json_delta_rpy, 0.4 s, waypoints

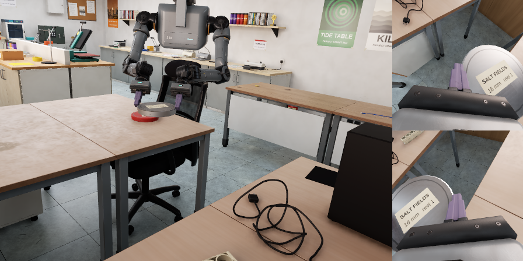R 698 -98 242, 72 2 -70, 2 -100 -1, 0. L 696 101 245, 72 -1 -69, -1 -100 1, 0. Base. Camera 2086 330 607, -94 -9 -32, -12 99 6

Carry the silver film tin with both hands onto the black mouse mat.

{"right": {"position": {"x": -1.4, "y": 10.7, "z": 3.8}, "rotation": {"roll": 1.1, "pitch": -0.6, "yaw": 1.3}}, "left": {"position": {"x": -1.6, "y": -13.9, "z": 2.9}, "rotation": {"roll": -1.2, "pitch": -0.3, "yaw": -1.5}}, "base": {"forward": 28.4, "left": 72.6, "turn_left": 8.7}}
